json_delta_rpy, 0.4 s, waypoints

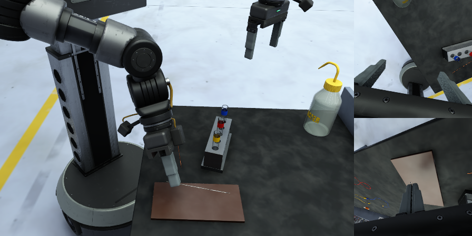R 680 -201 909, 51 -9 -86, -54 74 -40, 0. L 601 198 1074, 0 0 -100, 0 -100 0, 110. Camera 997 -511 1410, -57 56 -60, 69 72 2

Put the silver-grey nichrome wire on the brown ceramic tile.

{"right": {"position": {"x": 0.6, "y": 0.2, "z": -32.2}, "rotation": {"roll": -0.3, "pitch": -0.5, "yaw": -0.2}, "grip": 0.04}, "left": {"position": {"x": 0.2, "y": -0.1, "z": -0.1}}}
